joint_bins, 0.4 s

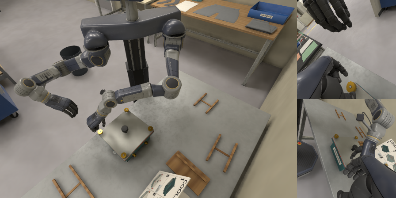R joints 107 70 -69 95 110 -109 -80, 266 -435 242, 0 -1 -100, 26 97 -1, 40, tips 15 19 124, 21 74 126, 4 74 125, -13 75 122, -28 76 109. L joints -24 76 -85 65 71 -51 8, 349 -307 158, 0 -1 -100, -14 99 -1, 26, tips 15 -19 125, 15 -75 126, 6 -44 75, -10 -40 66, -22 -39 60. Torso joints 674. Base. Camera 857 -85 916, -64 10 -76, 22 97 -5

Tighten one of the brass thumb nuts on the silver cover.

128 128 128 128 128 128 128 106 128 128 128 128 128 128 128 128 128 128 128 128 128 128 128 126 134 121 135 94 117 200 69 128 128 128 128 128 128 128 128 128 128 128 128 128 128 128 128 128 128 128
